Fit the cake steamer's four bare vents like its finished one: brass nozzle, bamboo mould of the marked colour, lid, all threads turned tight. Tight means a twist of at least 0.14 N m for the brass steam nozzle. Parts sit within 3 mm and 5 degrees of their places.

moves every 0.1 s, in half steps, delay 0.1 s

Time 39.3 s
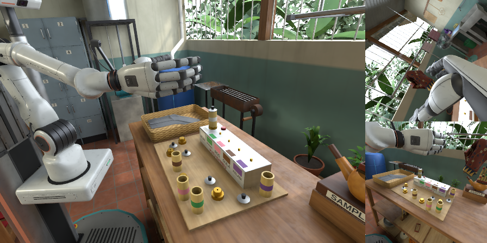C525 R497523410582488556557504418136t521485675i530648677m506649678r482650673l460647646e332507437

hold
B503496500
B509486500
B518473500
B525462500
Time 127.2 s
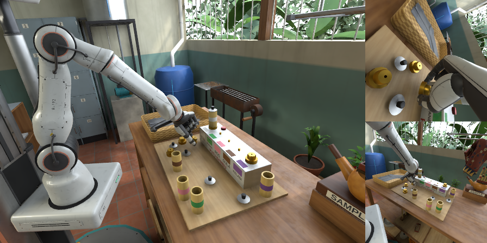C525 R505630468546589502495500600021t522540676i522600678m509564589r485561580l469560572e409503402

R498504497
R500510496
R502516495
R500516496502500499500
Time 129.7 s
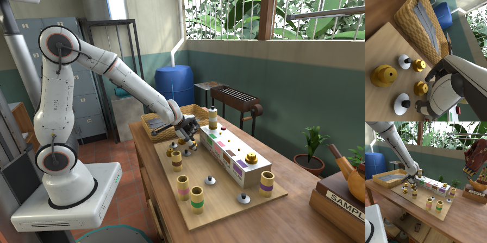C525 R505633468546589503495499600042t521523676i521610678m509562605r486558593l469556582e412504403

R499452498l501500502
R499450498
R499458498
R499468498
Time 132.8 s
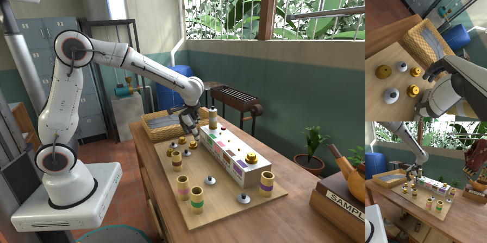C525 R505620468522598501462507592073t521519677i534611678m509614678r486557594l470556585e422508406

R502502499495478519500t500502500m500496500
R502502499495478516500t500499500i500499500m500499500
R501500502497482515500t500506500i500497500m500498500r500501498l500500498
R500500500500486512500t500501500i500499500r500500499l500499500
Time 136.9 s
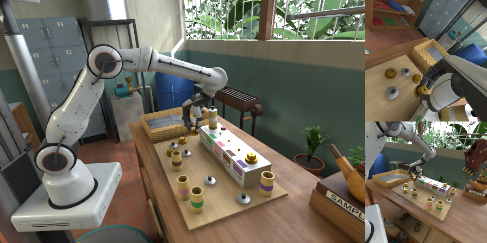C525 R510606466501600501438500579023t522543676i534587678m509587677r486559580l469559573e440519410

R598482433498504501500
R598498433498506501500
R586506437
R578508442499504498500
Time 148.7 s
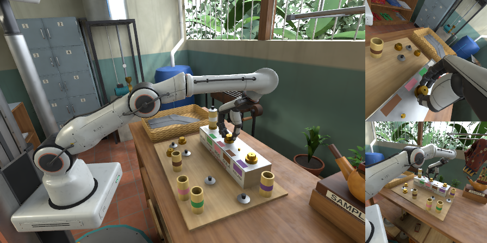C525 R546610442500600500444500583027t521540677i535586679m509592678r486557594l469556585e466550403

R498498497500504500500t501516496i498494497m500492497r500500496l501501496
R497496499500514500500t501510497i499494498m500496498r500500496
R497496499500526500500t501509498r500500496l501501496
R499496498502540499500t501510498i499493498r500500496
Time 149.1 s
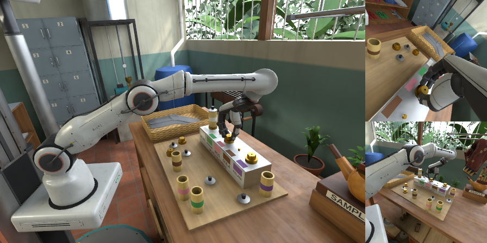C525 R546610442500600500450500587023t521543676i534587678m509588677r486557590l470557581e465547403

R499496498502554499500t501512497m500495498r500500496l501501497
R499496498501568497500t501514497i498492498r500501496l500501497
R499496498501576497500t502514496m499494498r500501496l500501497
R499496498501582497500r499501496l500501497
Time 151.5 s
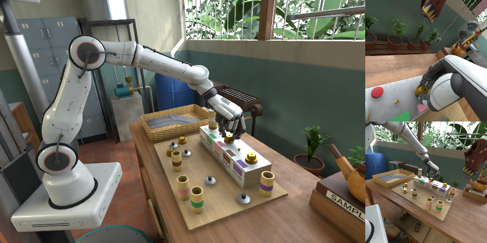C525 R546611442500600501584501445022t521544676i534587678m508588677r485561579l469559572e426511411

R498496497498588501500
R498496497498582501500
R496496498499578503500
R496496498499574503500
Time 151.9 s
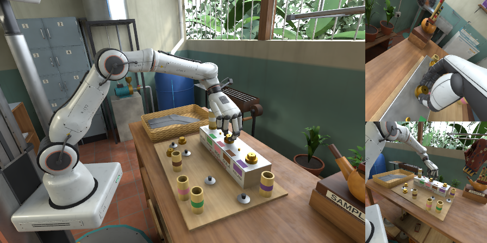C525 R546611442502600500526500403022t521543676i534586678m508588677r485561579l469559572e442526423

R498496497499568503500
R496496498501554502500
R496496498501538502500
R496496498502520503500
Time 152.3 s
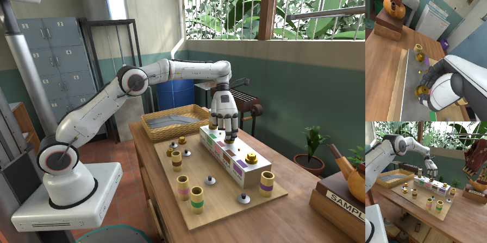C525 R546611442502600499487500401022t520543676i534586678m508588677r485561579l469559572e451539427

R495496498
hold
R495496498
Rt501512497i499494498m500495498
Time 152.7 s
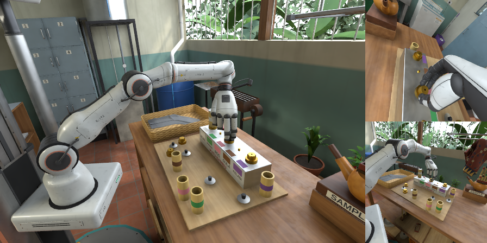C525 R546611442501600500481500402022t520543676i534586678m508588677r485561579l469559572e455543428

R495496498500500500500t500505499i500497499m500498499
Rt500499500i500501500m500501500
Rt500499500
Rt500498500i499502500m500502500
R496498498501492502500t500498500i500502500m500502500
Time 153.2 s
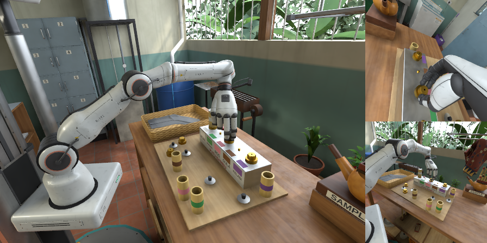C525 R546610442501600499481500402026t520542676i534588678m508589678r485561579l469559572e455543428

R496500498500480500500t500496500i500505500m500505500r500500501l500500501
R497498499500462500500t500495500i500508500m500506500r500499502l500499502
R497496499500444500500t501496500r500497508l501497507
R498496497502432499500t501498500r500498505l501498505
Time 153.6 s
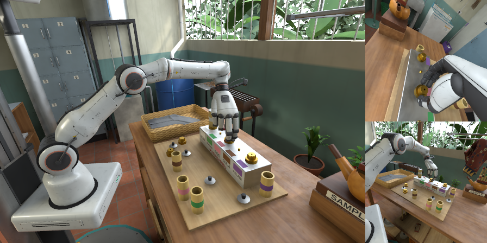C525 R546610442500600499508499400038t520536676i534596678m508596678r485560582l468558575e448533426

R498496497502426499500t501500500i500501500m501501500r500498509l501498508
R497496499501422497500r500499507l501499506
R497496499501416497500r500499507
R496496498501412497500r500500503l501500502
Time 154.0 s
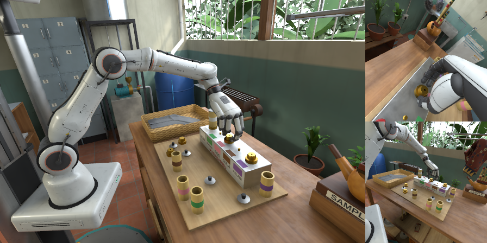C525 R546611442499600500556500417039t521536676i534597678m509597678r486557592l469555583e437521420

R496496498502410499500l501500501
R496496498503418498500
R498496497503426498500
R498498497503432498500
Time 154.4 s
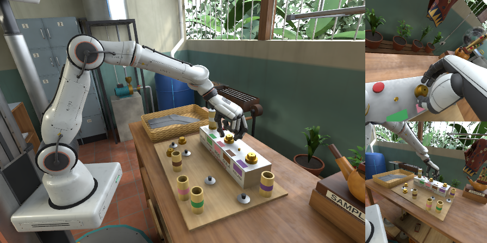C525 R546611442499600500594501467039t521536676i534597678m509597678r486557593l470555584e425510410

R498496497502444496500
R498496497502452496500
R498496497502458499500
R500496496502460499500
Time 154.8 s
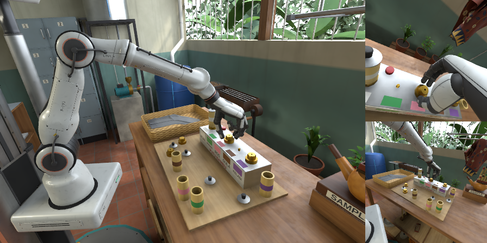C525 R545611442500600499600501508039t521536676i534597678m509597678r486557593l470555584e422508404

R498496497502462499500
R498498497503462501500
R500498496503462501500
R501498497502460499500
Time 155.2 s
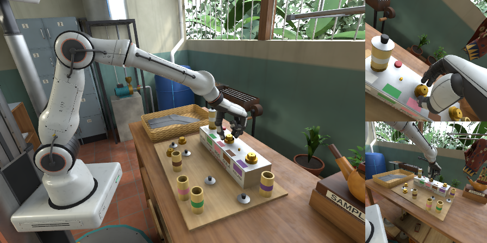C525 R545611442499600499593501537039t521536676i534597678m509597678r486557593l470555584e423508402

R499498498502456499500
R499496498503454501500
R498496497503448501500
R498498497503440501500
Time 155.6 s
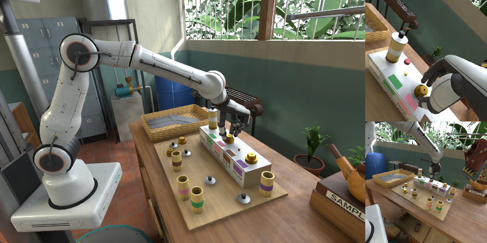C525 R546610442500600499575501566039t521536676i534597678m509597678r486557593l470555584e427510400

R499498498503432501500
R499498498503424501500
R498500497501420502500
R500500496502418503500
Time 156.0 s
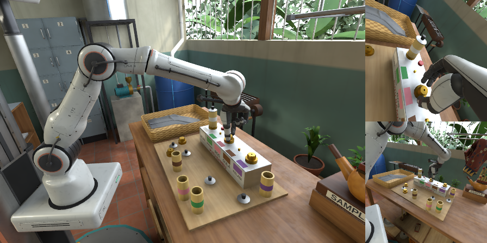C525 R546610442501600499530500595039t521536676i534597678m509597678r486557593l470555584e439517398

R499500498502420503500
R499500498500428504500
R497500499499436503500
R497502499499442503500
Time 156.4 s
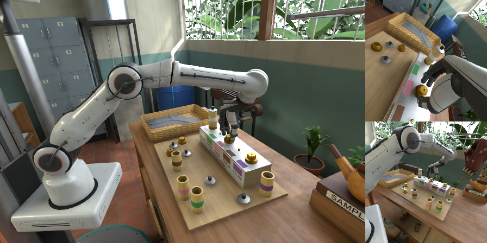C525 R546610442501600500474500596039t521536676i534597678m509597678r486557593l470555584e455532400

R497500499499450503500
R497500499499464503500
R496500498498478504500
hold
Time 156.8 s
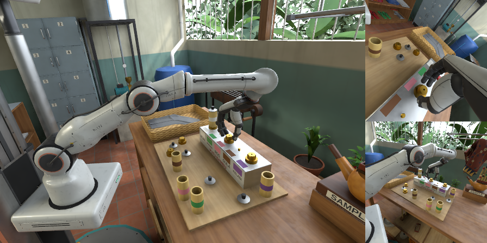C525 R546610442501600500444500583039t521536676i534597678m509597678r486557593l470555584e465548403

R496502498499498503500
hold
hold
Rt500505500i500494500m500495500
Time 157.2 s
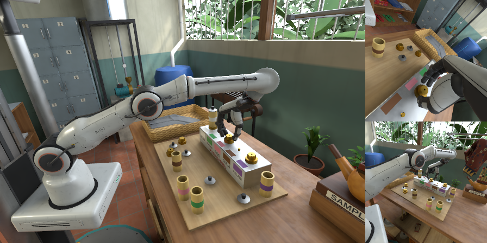C525 R546610441499600500442500581039t521536676i534597678m509597678r486557593l470555584e467553404

R497500499
R497500499500502500500i500494500m500495500
Rt500504500i500494500m500495500
Ri500494500m500495500
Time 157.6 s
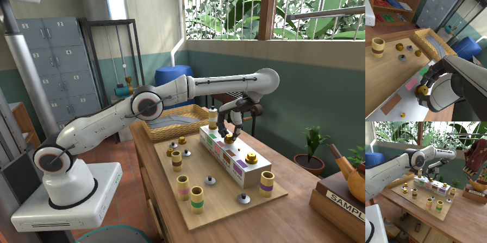C525 R546611442499600500442500582029t521541676i534591678m509591678r486557593l470555584e467553404

R496498498500502500500t500499500i500494500m500495500
Rt500501500i500498500m499500500
R498498497t501507498i499497498m500498499r500500499l500500499
Rt501514497i499495498m500496498r500500496l501500496
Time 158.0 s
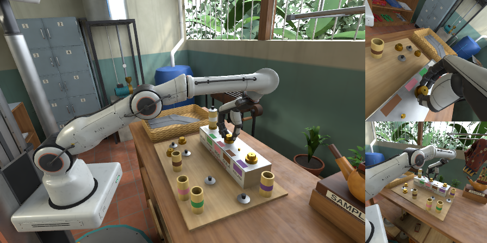C525 R545611442499600500443500582025t521541677i534587679m509588678r486557593l470555584e467552404

R499498498500504500500t502516496i499493497m500494497
R497498499500512500500m499494497r500500496l501501496
R497496499501522497500t501514496i498491497m499493497r500500496l501501496
R497496499501536497500i498492498r500501496
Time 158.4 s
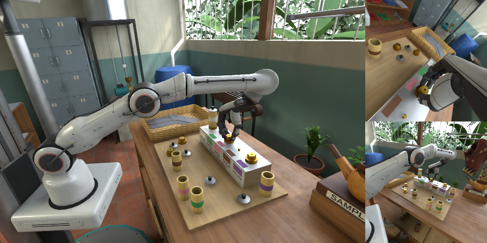C525 R546611442499600499448500586022t521544676i534586678m509588677r486557589l470556580e466550403

R499496498502548499500m500493498r500501496l501501497
R499496498502558499500r500501496l500501497
R499496498501564497500
R499496498500572496500r500501496l500501497
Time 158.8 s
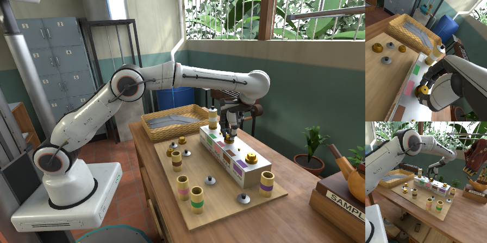C525 R546611442498600499491500600022t521543676i534586678m509588677r486558583l470557575e453530399

R498496497500580496500
R498496497501582497500
R499496498501582497500m500494498r499502498l500501499
R499496498500574496500
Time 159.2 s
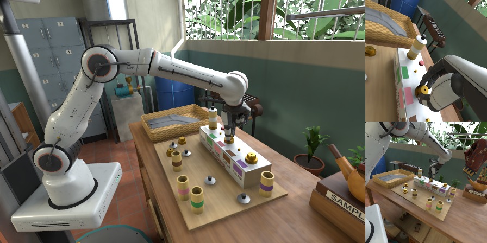C525 R546611442498600500543501590022t522543676i534587678m509588677r486559581l469558573e441518398

R496496498500564496500
R499496498498558497500
R499496498498550497500
R498496497499546498500
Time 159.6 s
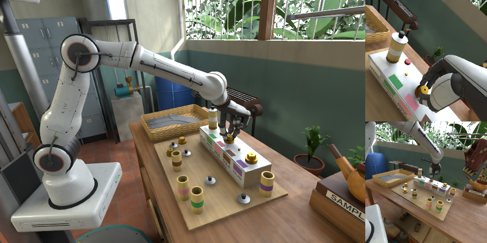C525 R546611442499600501581500559022t522543676i534586678m509588678r486560580l469559573e428510400

R498496497497542499500
R499496498497538499500
R498496497499538498500
R498496497500538500500
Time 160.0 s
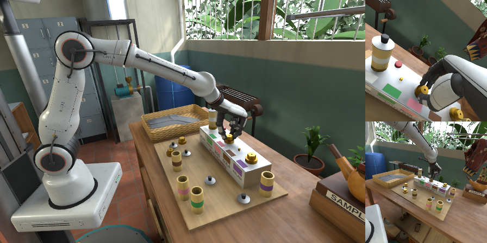C525 R546611442500600501596500528022t522543676i534587678m509588678r486560580l469559573e422508402

R499496498498538501500
R497496499498542501500
R496496498499546498500
R498496497497550499500
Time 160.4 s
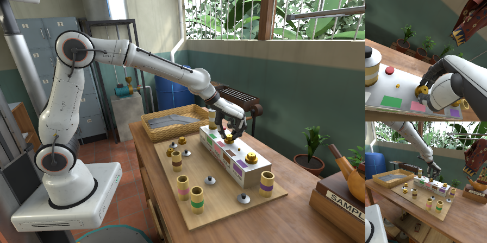C525 R546611442500600501600500501022t522543676i534587678m509588678r486560580l469559573e422508404

R498496497498560501500
R499496498498568501500
R499496498498576501500
R499496498498582501500
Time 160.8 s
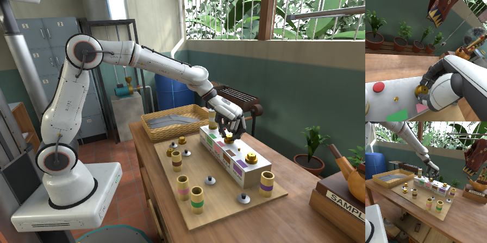C525 R546611442500600501589500455022t522543676i534587678m509588678r486560580l469559573e424510409

R498496497498588501500
R496496498498588501500
R497496499499584503500
R499496498499578503500
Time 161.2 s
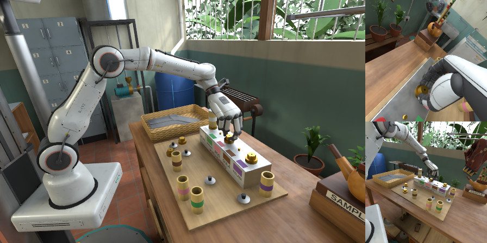C525 R546611442501600500543500410023t522543676i534587678m509588678r486560580l469559573e436519419

R496496498499570503500
R496496498501564502500
R496496498501552502500
R496496498501536502500
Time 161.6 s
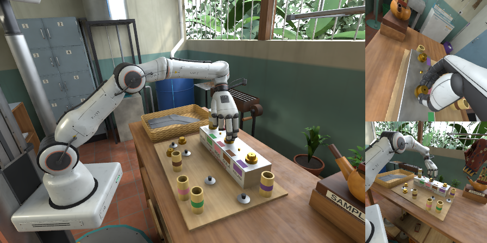C525 R546611442501600500492500400023t522543676i534586678m509588678r486560580l469559573e449536426

R497496499501520502500
hold
R496496498501500502500
hold
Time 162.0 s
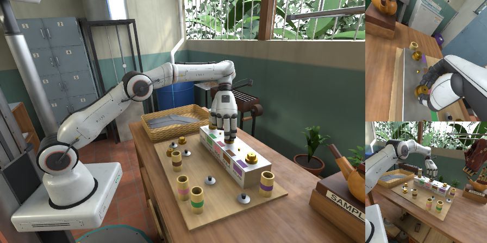C525 R546611442501600500479500402022t521543676i534586678m509588678r486560580l469559573e455544428

Rt500513497r500501499
Rt500506499i499497499m500497499
Rt500499500i500501500m500501500r500499500
R496496500500502500500r500499500
Rt500499500i500502500m500502500
R496498498500492500500t500498500i500502500m500502500
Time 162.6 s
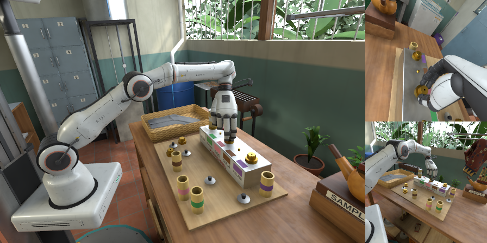C525 R546610442501600500479500402026t521542677i534588679m509589678r486560580l469559572e455545428

R496498498501480502500t500496500i500503500m500504500
R498498497500462500500t500494500i500509500m500507500r500499506l501498505
R499498498500448500500i500507500m500505500r500499505l500498504
R497496499502436499500t500498500r500498510l501497508
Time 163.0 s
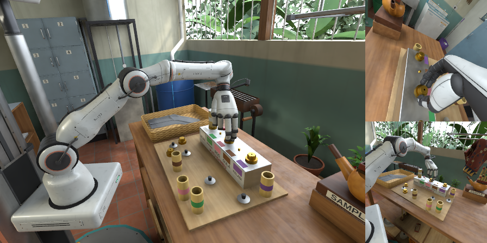C525 R546611442500600500494499400034t521538677i534593679m509594678r486559581l469559573e451538427

R496496498501428497500
R496496498501422497500r500499506l500500504
R497496499501416497500r500500503l501500502
R498496497501414497500i500499499r500500503l501500503
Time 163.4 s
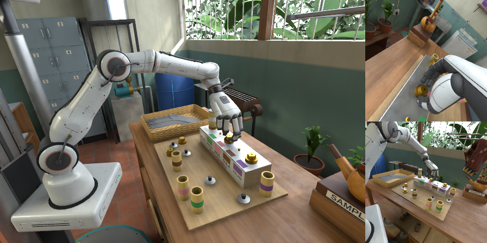C525 R546611442499600500553500415040t521536677i534597679m509596678r486557591l469556581e434518418

R496496498502410499500l501500502
R496496498502416499500l500500502
R498496497502424496500
R498498497503430498500
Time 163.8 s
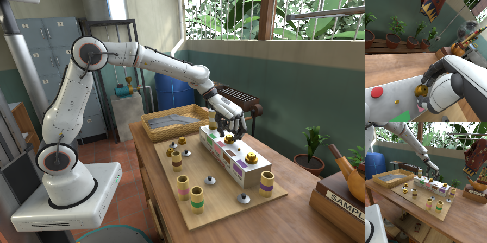C525 R546611442499600499591501457039t521536677i534596678m509596678r486557594l470556584e426511411

R498496497502442499500
R498496497502452496500
R498496497503456498500
R499496494502460499500
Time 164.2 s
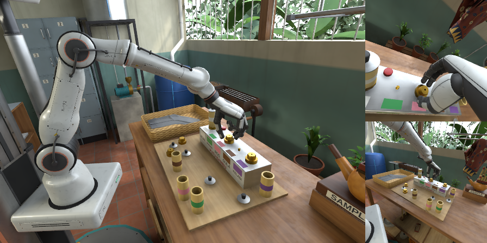C525 R545611442499600499600501503039t521536677i534596678m509596678r486557594l470556585e422508405

R500496496502462499500
R498498497503462501500
R498498497503462501500
R500498496502460499500
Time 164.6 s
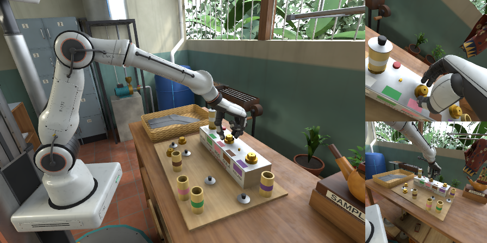C525 R545611442500600499595501532039t521536677i534596678m509596678r486557594l470556585e423508402

R500498496502458499500
R499498498503454501500
R499496498503448501500
R499498498503444501500
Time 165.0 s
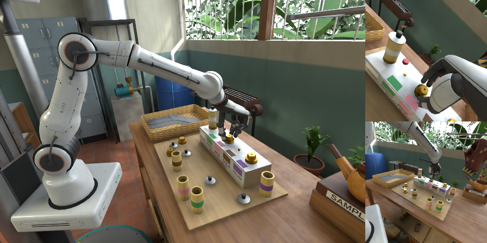C525 R545610442500600499576500565039t521536677i534596678m509596678r486557594l470556585e429511400

R499498498503438501500
R498500497501426502500
R498500497501418502500
R500500496502416503500
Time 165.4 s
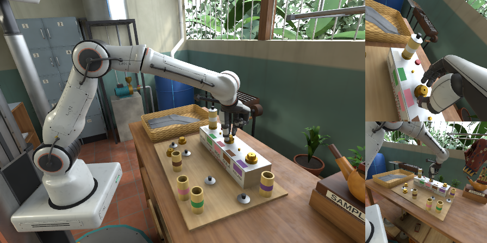C525 R545610442501600499542501591039t521536677i534596678m509596678r486557594l470556585e437516398

R499500498502420503500
R499500498499426503500
R498500497499432503500
R496500498500440504500
